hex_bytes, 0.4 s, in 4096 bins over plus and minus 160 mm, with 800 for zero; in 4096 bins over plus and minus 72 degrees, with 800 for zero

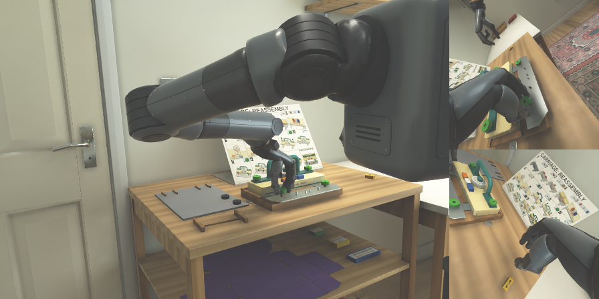R 458 233 1221, 0 100 -1, -86 1 51, 31, tips 17 23 124, 26 70 125, 6 71 125, -13 40 66. L 155 301 975, 0 100 1, -80 0 -60, 18, tips 16 -28 124, 25 -63 124, 6 -62 124, -14 -42 56. Base. Camera 356, -1 18 98, 100 4 0

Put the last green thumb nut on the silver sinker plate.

800800800800800800AC98008008008008008008008008008008008007FA7F6809800800800F5B800800800800800800800800800800800800800800800
